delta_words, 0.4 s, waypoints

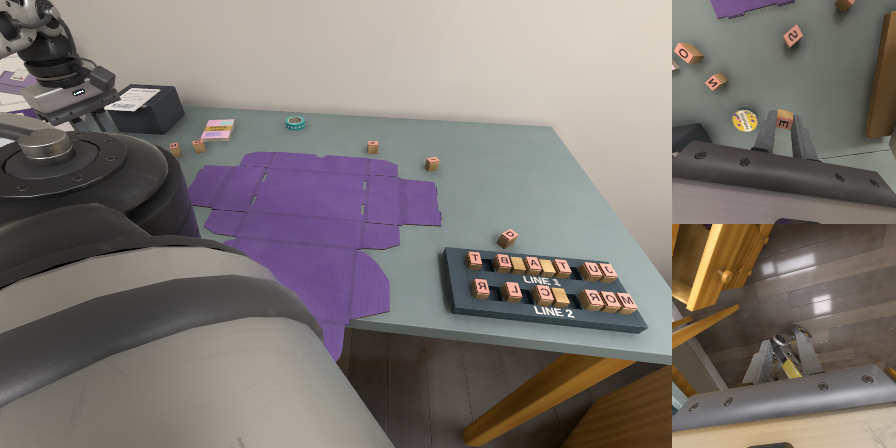R 403 273 -246, 0 100 0, -12 0 -99, 34. L -424 309 498, 0 100 1, -52 0 -86, 21. Base. Head 54 46. Camera 386, 0 72 70, 100 0 0

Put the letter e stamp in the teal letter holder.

R right 0 L right 134 up 46 near 52 ccw 4 close 21 B500500500
